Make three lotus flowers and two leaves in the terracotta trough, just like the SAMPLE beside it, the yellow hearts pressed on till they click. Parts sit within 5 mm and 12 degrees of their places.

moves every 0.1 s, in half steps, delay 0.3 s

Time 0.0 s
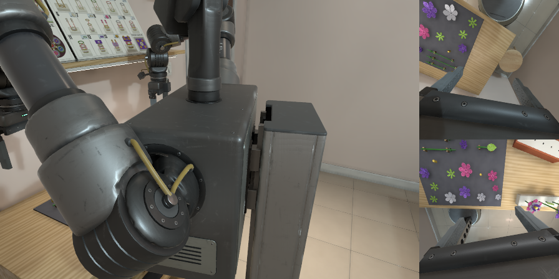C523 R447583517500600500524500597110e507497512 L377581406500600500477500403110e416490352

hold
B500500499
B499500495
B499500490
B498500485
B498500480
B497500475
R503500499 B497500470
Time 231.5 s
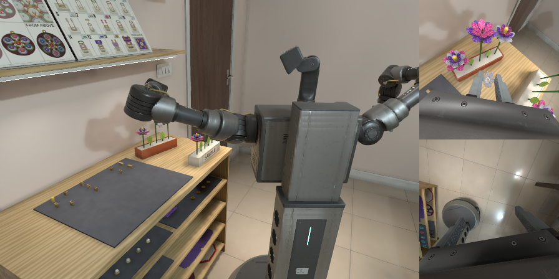C523 R719622567500600500600500499110e728537507 L435613574494574567599499510025e441558465

L483492539502492501500
L491500519
hold
hold
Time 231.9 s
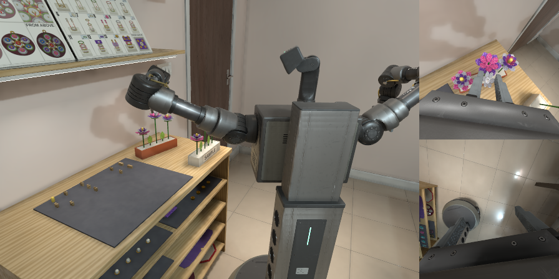C523 R719622567500600500600500499110e728537507 L428604588482573566596500526025e439553480

hold
hold
L493502519
L488502537
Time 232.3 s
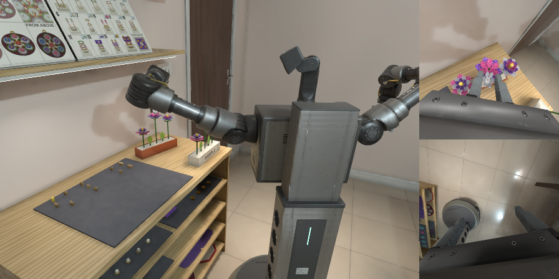C523 R719622567500600500600500499110e728537507 L427604591481572566596500528025e438553483

L486506544
L489506539
L492506523
L496506507
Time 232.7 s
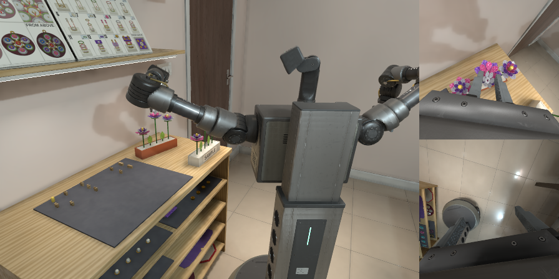C523 R719622567500600500600500498110e728537507 L426604594481572567596500527025e438554486

L500506500
L500508500
hold
hold
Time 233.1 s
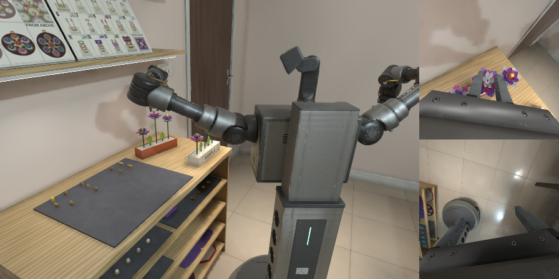C523 R719622567500600500600500499110e728537507 L425605600481572566596500528025e437554491

hold
L502504499
L502506499500500500519
L500506500
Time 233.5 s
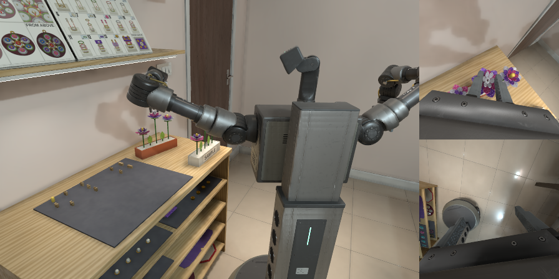C523 R719622567500600500600500499110e728537507 L425606600481572567596500527025e437555492

hold
hold
L501498498
L505488482
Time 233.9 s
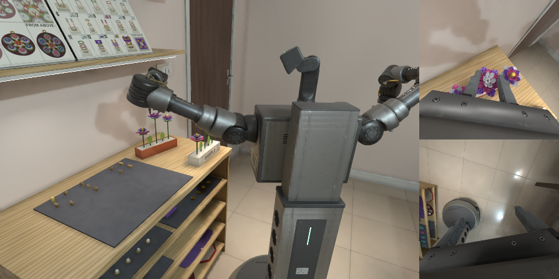C523 R719622567500600500600500499110e728537507 L425607600481572567596500527043e436555492

L507480462500498500500
L494480433499494498500
L475492411497490497497
L455510403494488495500
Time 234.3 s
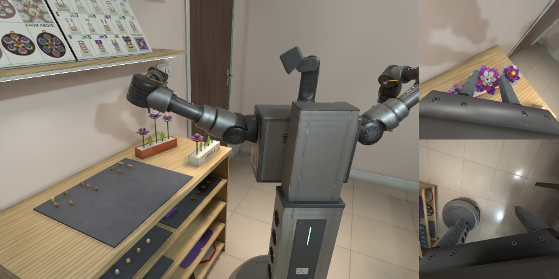C523 R719622567500600500600500499110e728537507 L425606597481572567596500528044e437555490

L443524402494486495500
L436534407494484495500
L434536407495482497497
L434536407495482497500
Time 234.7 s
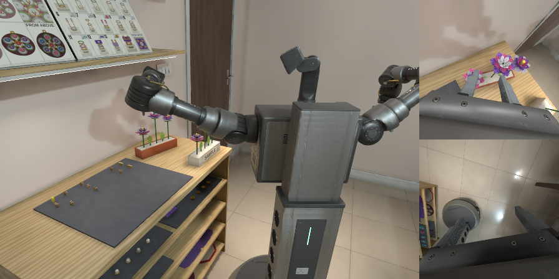C523 R719622567500600500600500499110e728537507 L419605580478574564594498534041e439555476

L434536407495482497500
L434536409495482497500
L435538411495482497497
L433538412495482497500
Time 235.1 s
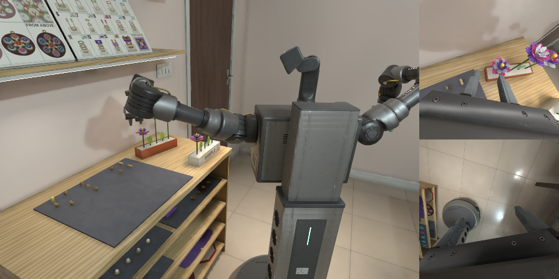C523 R719622567500600500600500499110e728537507 L406613561472576559589497545038e443557462

L433538412495484497500
L435538411496484499500
L434538409496482499497
L435538411498482499500
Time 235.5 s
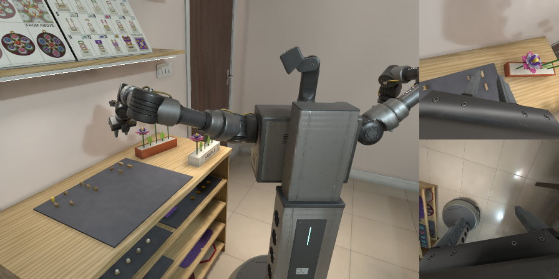C523 R719622567500600500600500499110e728537507 L392621543467579553583497556035e446559454

L433538412498482499497
L433540410498482501500
L435540411496482501500
L433538412496482501500
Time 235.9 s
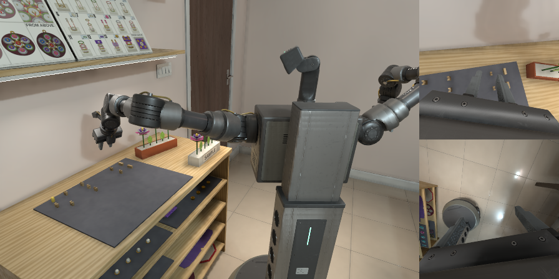C523 R719622567500600500600500499110e728537507 L378629525462580547575497566029e448562449

L433538412498482499500
L433538410498482501500
L434538409498480501500
L433536412498480501500
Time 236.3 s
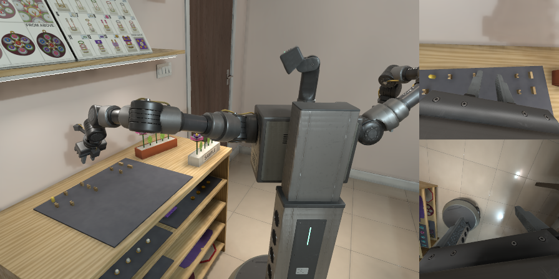C523 R719622567500600500600500499110e728537507 L364637507457581540567498574029e447566447

L433536412498482501500
L437536419499484502500
L444538425499484502500
L461536447499488502500
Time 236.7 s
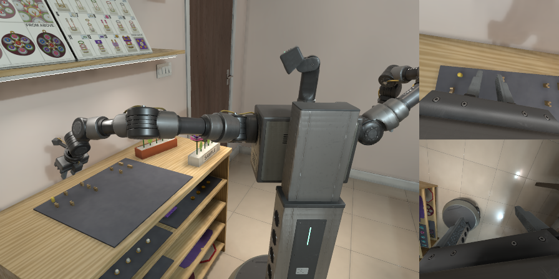C523 R719622567500600500600500499110e728537507 L351644488453581534556499583029e444572448

L479532473
L493518492
L499506498
L500500500
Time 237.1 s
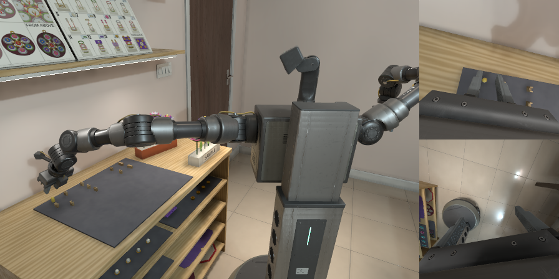C523 R719622567500600500600500499110e728537507 L341652475449581529549500587029e440580453

L500500500
hold
L500506500
L502518499
L502526499
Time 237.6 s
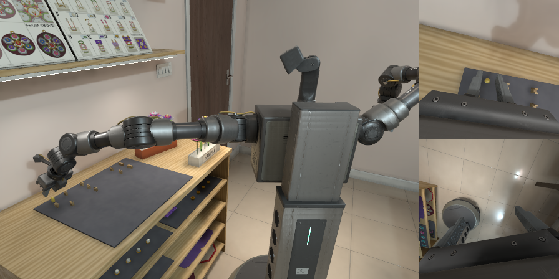C523 R719622567500600500600500499110e728537507 L340653474449581528548500587029e439583454

L502528499
L500520500
L500510500
L500502500
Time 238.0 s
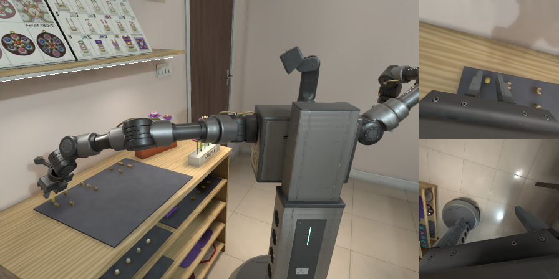C523 R719622567500600500600500499110e728537507 L340657474449581528548500587029e439584454

hold
L500500500500498500470
L500500500
L500500500500500500500
hold
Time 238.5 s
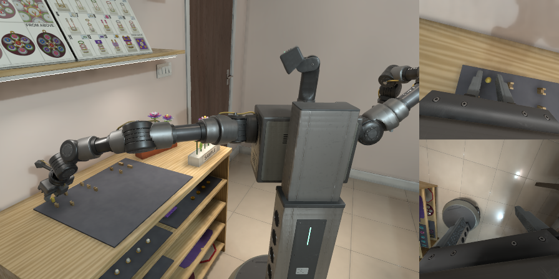C523 R719622567500600500600500499110e728537507 L340659474449581528548500587029e439586454

hold
hold
L500488500
L500466500
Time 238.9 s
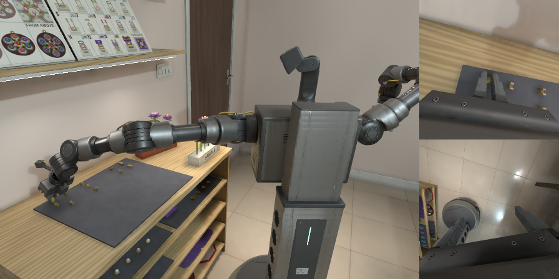C523 R719622567500600500600500499110e728537507 L340659474448581528548500588011e439586454

L512446513e509468489
L530434537500502500500e521452475
L548436561500504500500
L561448577500506500500
L569460588502506499500
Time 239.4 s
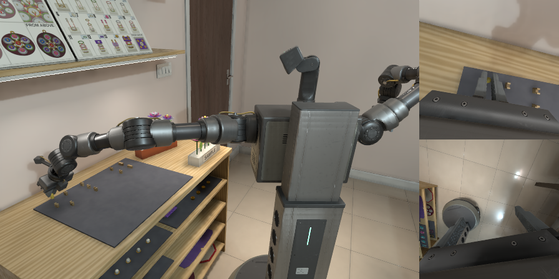C523 R719622567500600500600500499110e728537507 L341654475448581528548500588011e439582453

L570466591501506498500
L569468590501506498500
L569466590499508498500
L572464591500508500500e506476505
